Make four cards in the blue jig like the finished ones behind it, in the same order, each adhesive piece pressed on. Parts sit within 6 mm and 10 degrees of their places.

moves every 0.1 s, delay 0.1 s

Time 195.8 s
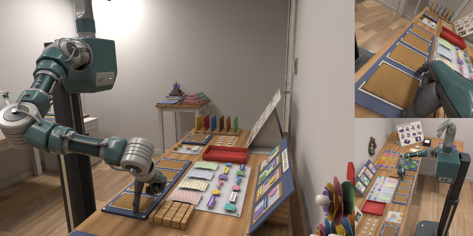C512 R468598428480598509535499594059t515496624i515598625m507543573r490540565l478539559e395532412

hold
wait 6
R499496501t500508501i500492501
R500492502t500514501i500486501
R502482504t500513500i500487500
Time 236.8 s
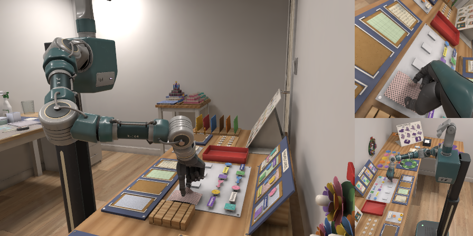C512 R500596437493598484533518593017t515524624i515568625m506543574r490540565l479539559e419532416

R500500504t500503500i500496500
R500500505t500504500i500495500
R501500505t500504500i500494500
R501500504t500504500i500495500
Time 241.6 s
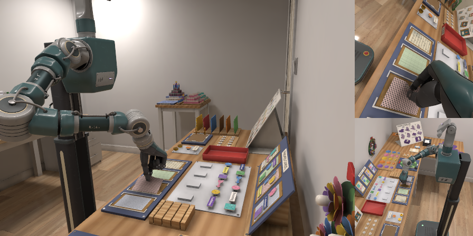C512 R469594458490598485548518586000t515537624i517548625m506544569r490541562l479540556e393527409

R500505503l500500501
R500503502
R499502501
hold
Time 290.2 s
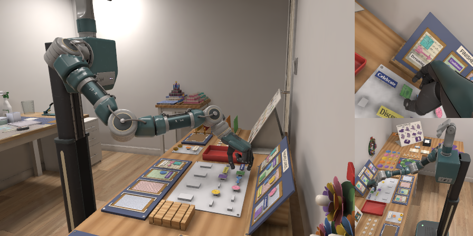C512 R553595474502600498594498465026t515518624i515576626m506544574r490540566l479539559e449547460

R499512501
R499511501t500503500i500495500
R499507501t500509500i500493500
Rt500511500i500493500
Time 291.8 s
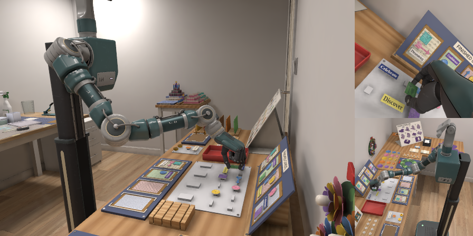C512 R542593474502600498594498465014t515526624i515566625m506544567r490540559l479540553e439552456

R445500507m500500497r500501498l500501498e457515483
R445501507e457513486
R445501507500501501500e457511488
R445501507m500501499r500501499e456508488
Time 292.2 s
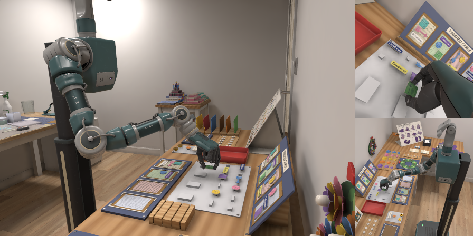C512 R515593476502600499593498464014t515526624i515566625m506544564r490541557l478541551e420558448

R445501507e456504488
R445501507
R445501507t500508498r499502499
R445500507
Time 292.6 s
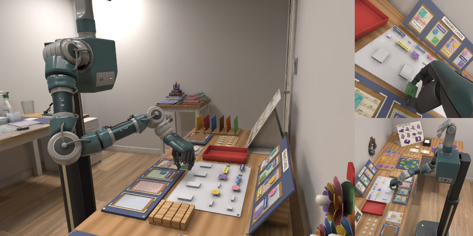C512 R491593477502600499593498464015t515526624i515566625m506545563r490543556l478541551e400560443

R446500506
R449501506e457489489
R455504506e462488490
R471510504e474491495
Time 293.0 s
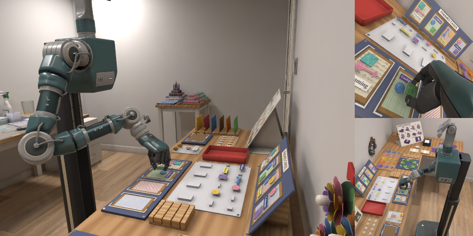C512 R472594478502600499593498464015t515526624i515566625m506545563r490543556l478542551e382556438

R487515503e486496499
R496511502
hold
hold
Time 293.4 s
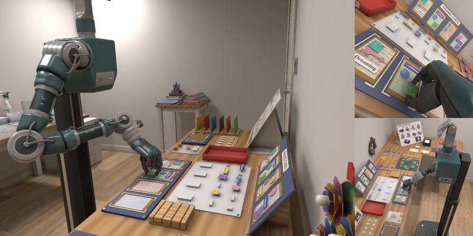C512 R469598479501600499593498464015t515526624i515566625m506545563r490543556l478542551e378555438

hold
Rt500504499i501496499
Rt501500500i500499500
Rt500499500i500501500
Rt500499500i500502500
Rt500498500i500502500
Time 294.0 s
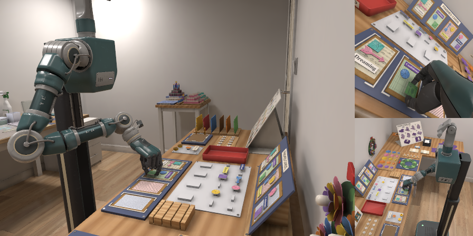C512 R469598479501600499593498464017t515524624i515568625m506545563r490543556l478541551e378555438

Rt500497500i500503500
Ri500503500m500500502r500499501l500499501
Rm500499505l500499504
R500498501i500502500m500500506r500498506l500499503
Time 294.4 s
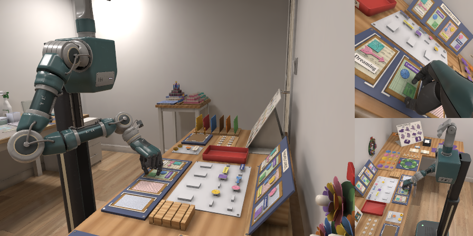C512 R469598479501600499593498464021t515522624i515571625m506545564r490542556l478541552e378555438

R499495501m500500506r500499504l501499506
R495493502501500502500m500500505r500499506l501499504
R490494504503500506500m500499504r500499505l501499504
R487496504504500509500m500500502
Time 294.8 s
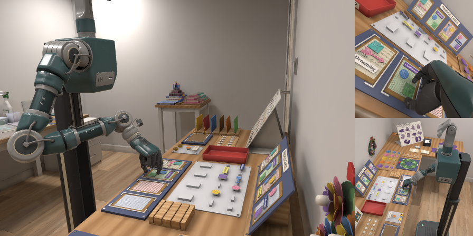C512 R467596479497600501593503464022t515521624i515573625m507544573r490540564l478539558e378554438

R488499504503500508500m500500502r500500502
R491502504502500506500
R496506503
R499507501
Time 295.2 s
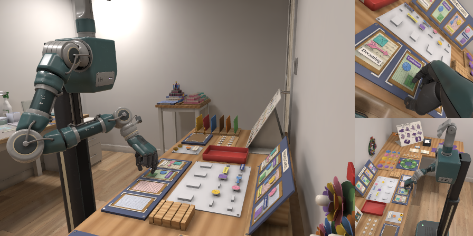C512 R463596480488599504593512464022t515521624i515573625m507544574r490540566l479539559e379554438

hold
hold
hold
R499501501t500498501i500503501
R499497501i500504501
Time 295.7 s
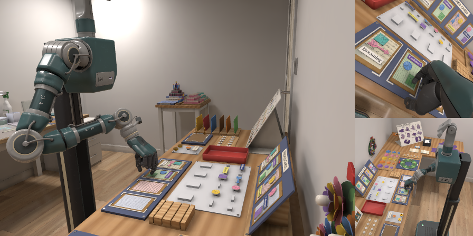C512 R463596480489599504593512464022t515521624i515572625m507544574r490540566l479539559e378554438

R503487499
R509479494500500500500
R522485485500500498500i500499500
R534496477499500498500
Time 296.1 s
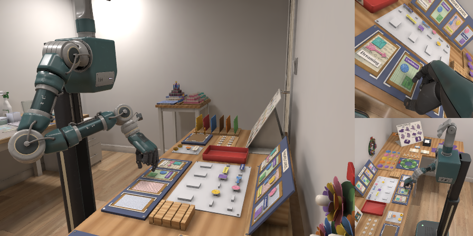C512 R465591478489599504593512465025t515519625i515576626m507544574r490540566l479539559e382554436

R541501472499500498500e525497489
R542502471499500497500e525496490
R541502471498500497500e523496492
R540501472498500497500
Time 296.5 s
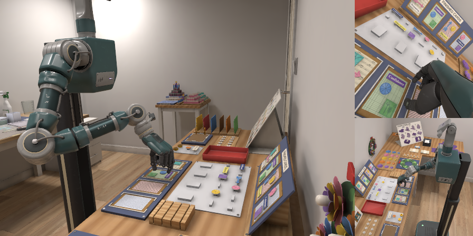C512 R484592466492600503593508464025t515519625i515575626m507544574r490540566l479539559e394553433

R540501472499500497500
R540502472499500497500
R540502472498500496500
R540501472
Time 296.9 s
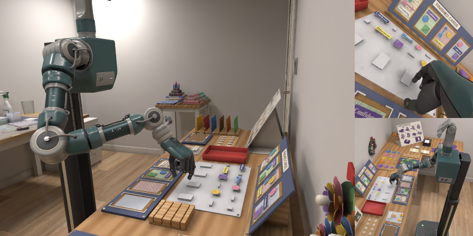C512 R502593454496600501593504465025t515519625i515575626m507544574r490540566l479539559e405552433

R540501473499500497500
R539501474499500497500
R531501478499500497500
R522500484499500497500
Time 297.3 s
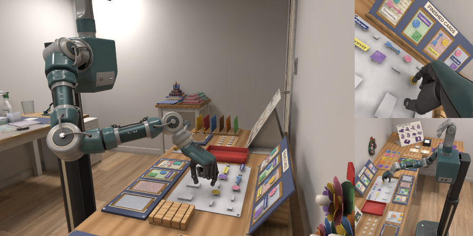C512 R522594442500600500594500465025t515519625i515575626m507544574r490540566l479539559e417550434

R511500492
hold
R499500501499500500500
hold
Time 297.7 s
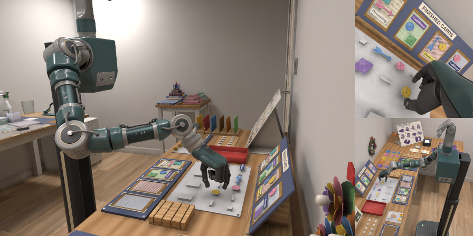C512 R525594440501600499594498465025t515519625i515575626m507544574r490540566l479539559e419549434

R500500502
R500505502
R499510501
R499512501
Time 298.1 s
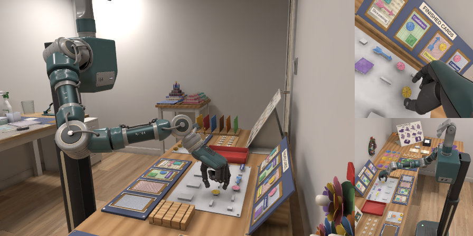C512 R525596440501600499594498465025t515519625i515575626m507544574r490540566l479539559e419550435

R499511501t500504500i500496500
R499507502t500507500i500490500
Ri500493500
R500500501t500506499i500493499
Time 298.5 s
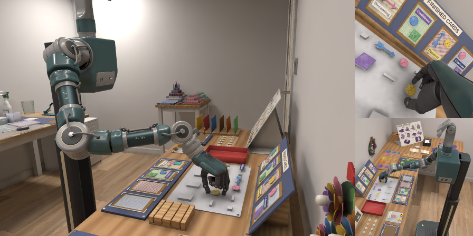C512 R525599440501600499594498465016t515525625i515567626m507544574r490540566l479539559e419551435

Ri500497499
Rt501505499i501494499m500500499
Rt501509498i501490498m500500497r500500497l501500497
hold
R499498501t501509498m500500497r500500497
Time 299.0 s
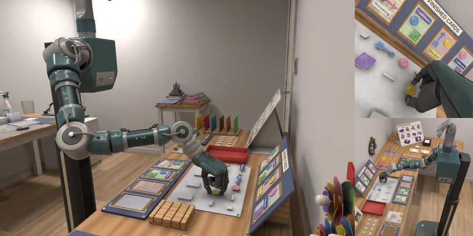C512 R525600440501600499594498465013t515527624i515565626m507544572r490540564l479539558e419551436

R499496502t501506499i501494499m500500497r500500497l501500497
R497488502t501505499i501495499m500500497e498496493
R492481503t500505499m500500497r500501498l500501498
R477484506
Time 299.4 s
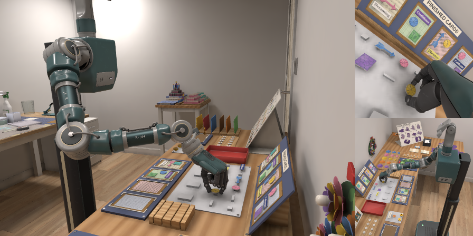C512 R524596440501600499594498465013t515526624i515565626m507544569r490540560l479539555e418550433

R461493510l500501500
R452499511
R451500513
R451500513t501507499i501493498
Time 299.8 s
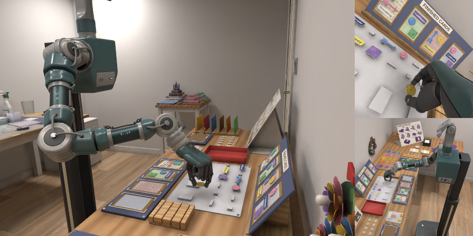C512 R507594443502600499594498465013t515526624i515565626m507544567r490541560l479540554e401550429

R452500513i501492498m500500499r500501499l500500499
R452501512t501509498i501492498m500501498r500501498l500501498e457487490
R452501512t500510498i501491498m500500497
R455501512m500500497r500501498l500501498
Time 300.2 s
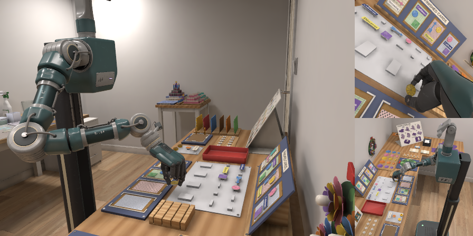C512 R486594447502600499593498465013t515526625i515565626m507544566r490542558l478541553e382545425

R462503511m500501498
R476510507t501509498r500501498
R490514503t501506498i501493498r500500499
R498511501t501504499i501495499m500499502r500500501l501499501
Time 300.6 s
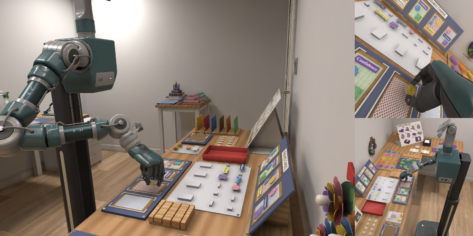C512 R472597450502600499593498464013t515527624i515565626m507545563r490543556l478542551e373542425

Rm500499503r500499503l501499502
Rm500499503l501499502
Rt501507499l500500502
Rt501505499l500500501
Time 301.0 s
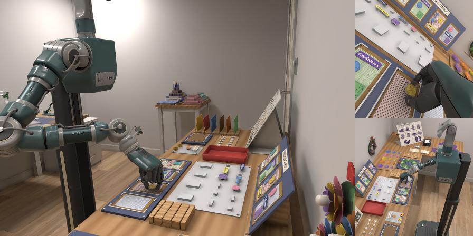C512 R472598450501600499593498465013t515526624i515565626m507544566r490542559l479540554e373543425

Rt500502500i500498500m500500499l500500499
Rt500499500i500501500r500500499
Rt500498500i500501500
Rt500497500i500502500
